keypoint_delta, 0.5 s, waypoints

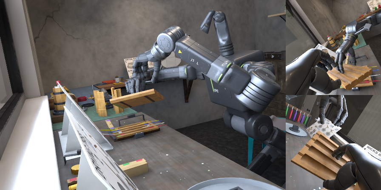R -40 222 1108, 0 85 -52, -30 -49 -82, 67, tips 15 7 125, 23 89 125, 6 89 125, -10 43 56, -22 42 51. L 10 118 1005, -17 90 40, 60 42 -69, 34, tips 15 -23 124, 21 -72 125, 4 -71 125, -12 -72 122, -28 -74 109. Base. Camera 390, -2 18 98, 99 12 0

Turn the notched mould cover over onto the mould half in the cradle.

R449489564505477449554467482t504548488i498473497m500475495r500500500l500500500 L476476558482498507500483523t500501500i500500500m500500500r500500500l500500500 B500500500
